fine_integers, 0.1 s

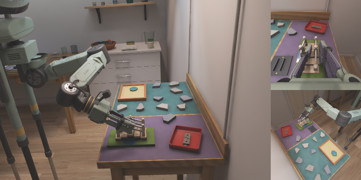R 644 -482 80, 82 -16 -55, -19 -98 1, 24. Base. Camera 594 -1176 517, 11 91 -40, 99 -15 -7
64429,-48160,7982,26697,-2524,14450,2448,0,0,0

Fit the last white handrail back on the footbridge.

63562,-47940,10482,26703,-2527,14447,6349,-19,27,1
